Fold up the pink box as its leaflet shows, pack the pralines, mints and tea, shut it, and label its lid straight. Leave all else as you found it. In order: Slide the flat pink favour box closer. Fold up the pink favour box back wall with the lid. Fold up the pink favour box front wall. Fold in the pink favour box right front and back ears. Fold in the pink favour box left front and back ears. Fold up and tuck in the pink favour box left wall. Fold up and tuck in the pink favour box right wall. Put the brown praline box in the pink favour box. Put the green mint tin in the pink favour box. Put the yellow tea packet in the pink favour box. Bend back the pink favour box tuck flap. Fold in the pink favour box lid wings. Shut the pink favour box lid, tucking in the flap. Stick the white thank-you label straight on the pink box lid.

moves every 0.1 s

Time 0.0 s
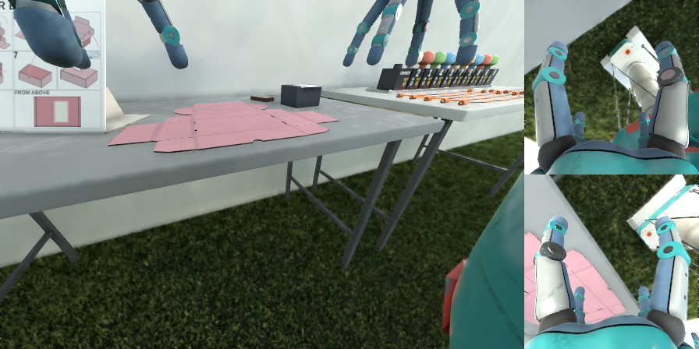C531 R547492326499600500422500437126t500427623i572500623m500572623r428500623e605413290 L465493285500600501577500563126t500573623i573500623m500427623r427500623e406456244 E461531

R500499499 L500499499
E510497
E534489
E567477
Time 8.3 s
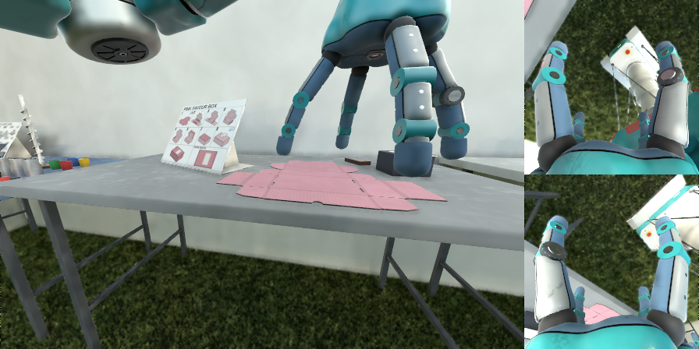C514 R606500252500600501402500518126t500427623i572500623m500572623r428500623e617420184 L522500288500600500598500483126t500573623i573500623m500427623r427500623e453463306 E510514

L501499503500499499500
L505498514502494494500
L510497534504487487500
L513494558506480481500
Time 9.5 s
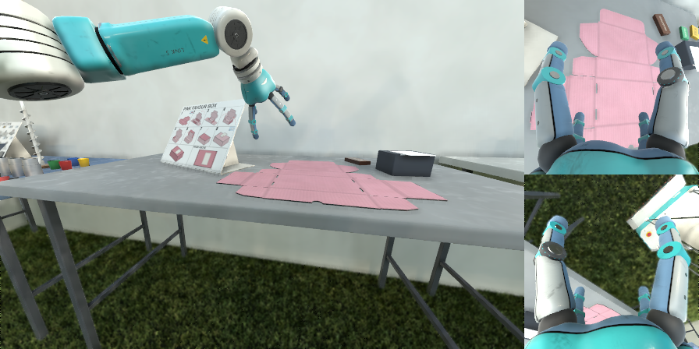C514 R606499252500600501402500518126t500427623i572500623m500572623r428500623e617420184 L502486379540561568558425533126t500573623i573500623m500427623r427500623e420474309 E510514

L474491526509493497500
L490495509504497499500
L498498501
hold
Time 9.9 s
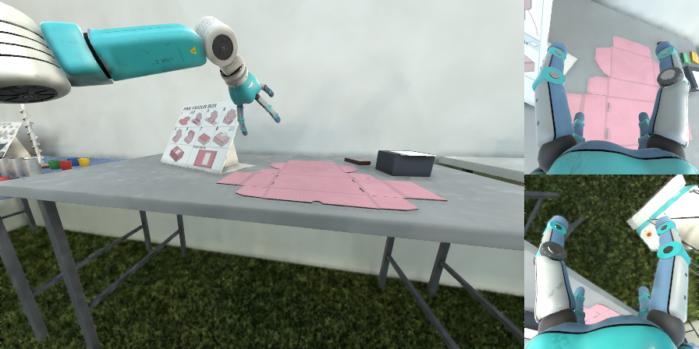C514 R606499252500600501402500518126t500427623i572500623m500572623r428500623e617420184 L495483386537555575553421531126t500573623i573500623m500427623r427500623e416475309 E510514

hold
hold
hold
L500498498
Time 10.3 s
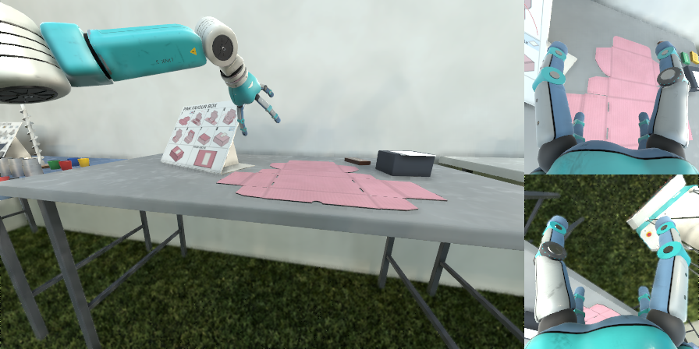C514 R606499252500600501402500518126t500427623i572500623m500572623r428500623e617420184 L495483386537555575553421531126t500573623i573500623m500427623r427500623e416475309 E510514

L500497498
L500497498
hold
hold
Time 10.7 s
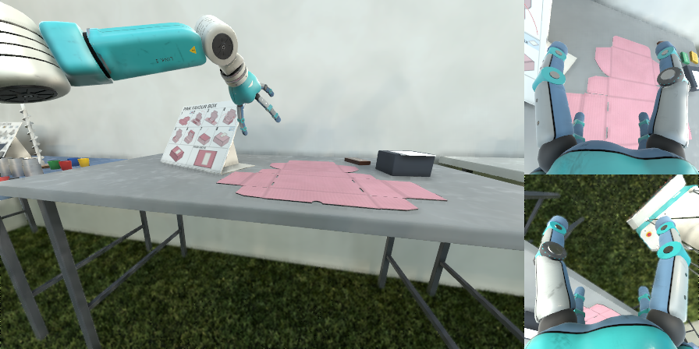C514 R606499252500600501402500518126t500427623i572500623m500572623r428500623e617420184 L495483386537555575553421531126t500573623i573500623m500427623r427500623e416475309 E510514

hold
R500499500
R502498503502498500500
R505498509504496500500e508507499
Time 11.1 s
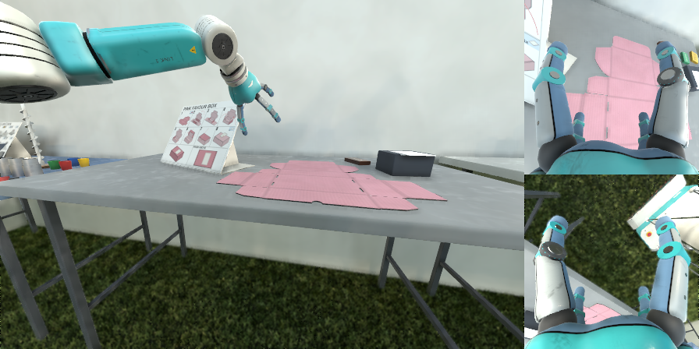C514 R607499253500600502401499517126t500427623i572500623m500572623r428500623e617421184 L495483386537555575553421531126t500573623i573500623m500427623r427500623e416475309 E510514

R509498515507493501500e514513500
R513498521510491501500e518517500
R516498526512489500500e520521501 L501499499
R517499532513486499500e523526505 L501499499
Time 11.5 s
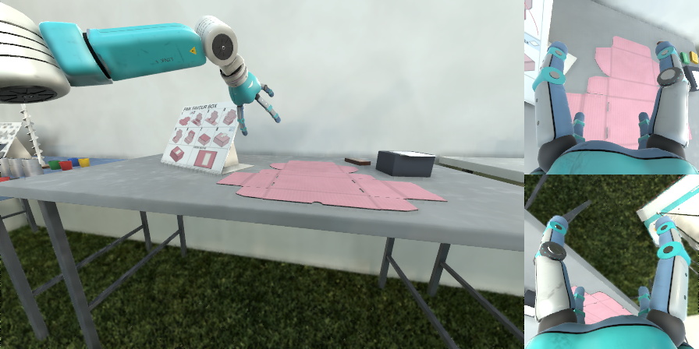C514 R612499262498599515400497504126t500427623i572500623m500572623r428500623e624428185 L496483386537555575553421531126t500573623i573500623m500427623r427500623e416475309 E510514

R518500538515483498500e525530510
R517500544516481496500e526532515
R515500549516480494500e525534522
R512501554516478493500e523535529
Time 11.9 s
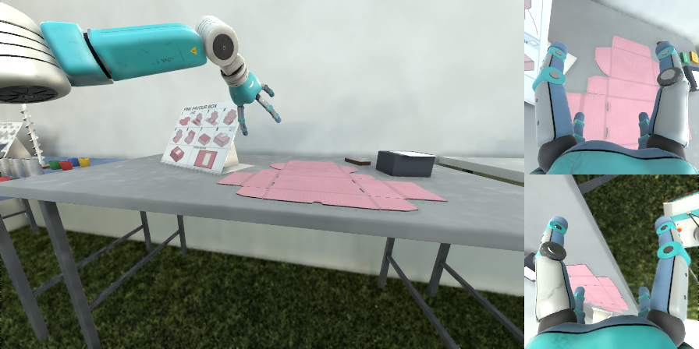C514 R619500281496593536403505476126t500427623i572500623m500572623r428500623e635442191 L496483386537555575553421531126t500573623i573500623m500427623r427500623e416475309 E510514

R507502558516477490500
R501501562516476487500e514528542
R494500564515475484500e509525548
R487496566515474481500e503519552
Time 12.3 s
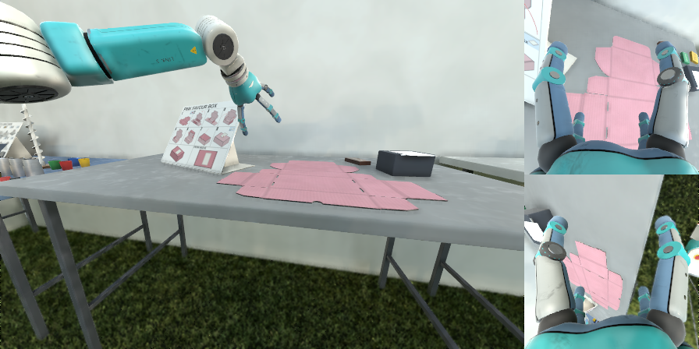C514 R620500308495584554420530447126t500427623i572500623m500572623r428500623e642454210 L496483386537555575553421531126t500573623i573500623m500427623r427500623e416475309 E510514

R480494565514474479500e497514554
R474490562513475477500e491507554
R469487559512476475500e486501552
R466484554512477474500e482496548
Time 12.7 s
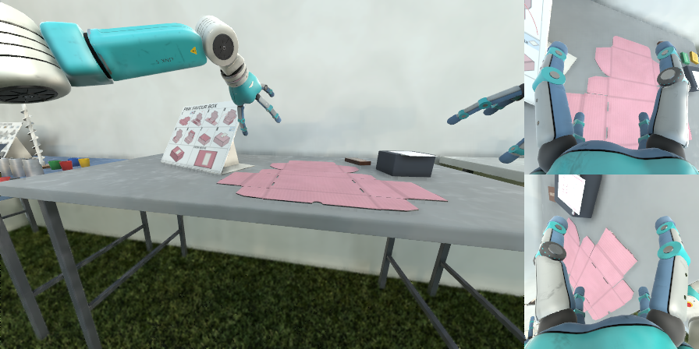C514 R609497336499574568460562432126t500427623i572500623m500572623r428500623e638458233 L496483386537555575553421531126t500573623i573500623m500427623r427500623e416475309 E510514

R465482548512478474500e479494544
R465480542511480475500e478491538
R467479535509483477500e477490534
R470480527508486480500e479490527
